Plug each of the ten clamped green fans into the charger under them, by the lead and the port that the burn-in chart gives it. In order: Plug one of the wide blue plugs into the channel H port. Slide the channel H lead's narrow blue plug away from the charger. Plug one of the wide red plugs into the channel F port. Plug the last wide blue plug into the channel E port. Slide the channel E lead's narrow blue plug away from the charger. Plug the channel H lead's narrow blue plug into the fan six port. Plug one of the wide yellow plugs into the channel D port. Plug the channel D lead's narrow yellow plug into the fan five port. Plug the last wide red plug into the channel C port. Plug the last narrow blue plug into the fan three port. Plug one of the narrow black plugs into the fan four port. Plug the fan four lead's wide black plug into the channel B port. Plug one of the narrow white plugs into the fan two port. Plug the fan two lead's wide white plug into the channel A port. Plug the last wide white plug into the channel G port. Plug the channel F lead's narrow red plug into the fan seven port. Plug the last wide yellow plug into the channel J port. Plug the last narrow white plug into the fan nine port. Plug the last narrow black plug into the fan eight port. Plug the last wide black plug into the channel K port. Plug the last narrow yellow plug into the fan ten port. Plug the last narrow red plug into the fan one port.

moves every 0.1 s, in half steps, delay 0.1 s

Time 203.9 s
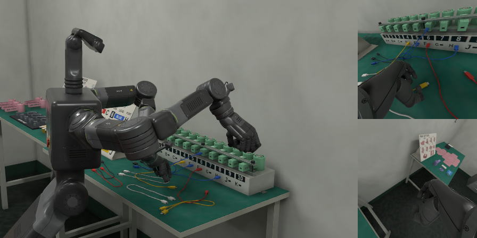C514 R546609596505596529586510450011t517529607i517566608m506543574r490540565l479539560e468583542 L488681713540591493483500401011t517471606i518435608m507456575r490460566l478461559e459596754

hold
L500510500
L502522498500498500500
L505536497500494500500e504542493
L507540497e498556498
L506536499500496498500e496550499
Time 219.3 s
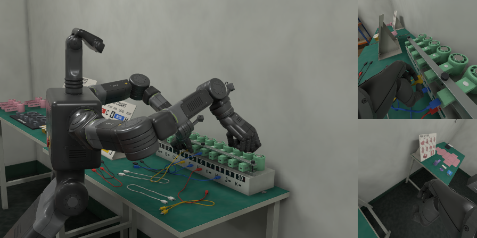C514 R546609596505596529586510450011t517529607i517566608m506543574r490540565l479539560e468583542 L509664760539587531553506415002t519466606i519443608m507455562r489457556l478458551e451589766

L501498506
L501498506
L501498504
L502498502
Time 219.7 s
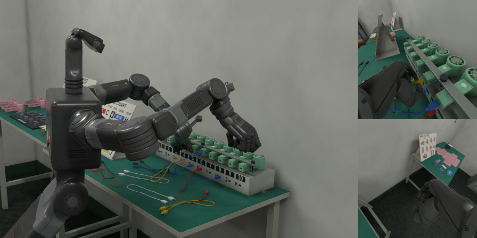C514 R546609596505596529586510450011t517529607i517566608m506543574r490540565l479539560e468583542 L510664761542585532552507415002t519466606i519443608m507455562r489457556l478458551e450589766

L500500502
hold
hold
L498498502
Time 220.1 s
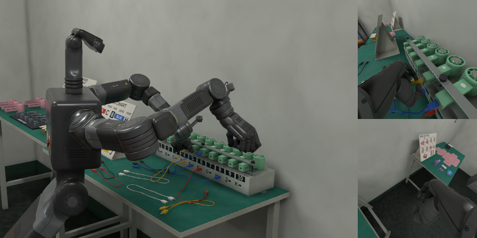C514 R546609596505596529586510450011t517529606i517566608m506543574r490540565l479539560e468583542 L510664761542585532552507415002t519466606i519443608m507455562r489457556l478458551e451589766

Lt501493497i501506496m500500501
Li501507496
L500498502t501492497
hold
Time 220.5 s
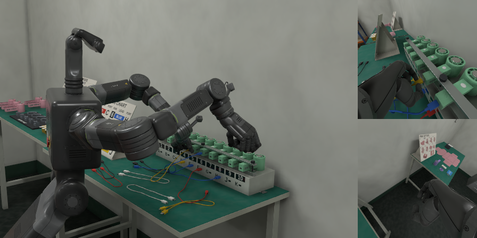C514 R546609596505596529586510450011t517529607i517566608m506543574r490540565l479539560e468583542 L510664761542585532552507415002t519466606i518443608m507455563r489457556l478458551e451589766

L501498504
L503498505500498500500t501491496i502509496
L505498507i502508496
L507498507500496498500t502490495i502509495
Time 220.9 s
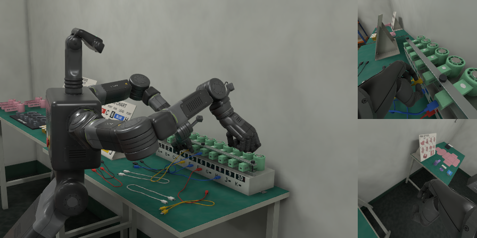C514 R546609596505596529586510450011t517529607i517566608m506543574r490540565l479539560e468583542 L511664761542585533552507415002t518466606i519443608m507455563r489457556l478458551e451590766

Lt502488494i502511493
Lt503487494i502513493
Lt503486493i502514492
Lt503484492i501515490
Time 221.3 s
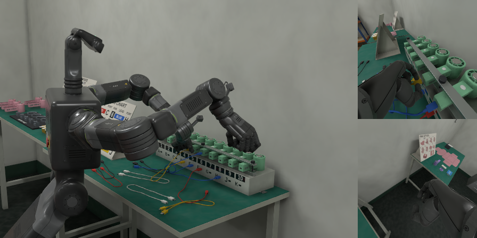C514 R546609596505596529586510450011t517529607i517566608m506543574r490540565l479539560e468583542 L511664762542585533553507416002t518466606i518443608m507455563r489457556l478458551e451590765

Li503515491
hold
hold
hold
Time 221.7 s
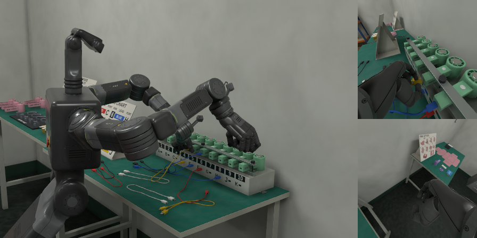C514 R546609596506596529586510450011t517529607i517566608m506543574r490540565l479539560e468583542 L511664762542585533554507416002t518465606i519443608m507455563r489457556l478458551e451590765

L505498505500498500500t504482489i503518488
Lt504478486i504521485
hold
Lt504477486
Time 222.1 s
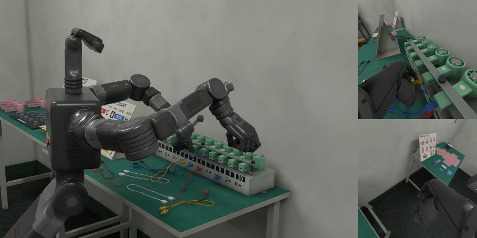C514 R546609596505596529586510450011t517529607i517566608m506543574r490540565l479539560e468583542 L511664762541585534554507416002t518465606i518443608m507455563r489457556l478458551e451590765

L504498509500498500500
L506498509500496500500
L510498512500494500500
L512498513500494500500
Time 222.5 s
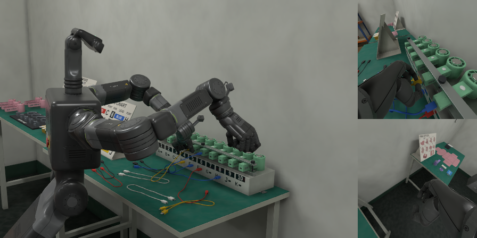C514 R546609596506596529586510450011t517529607i517566608m506543574r490540565l479539560e468583542 L511664762541585534555507417002t518465606i518443608m507455563r489457556l478458551e451590765

L513498515500494500500
L515496515500494498500
L515496517500494498500t504477485m500500499
L515496517500494498500
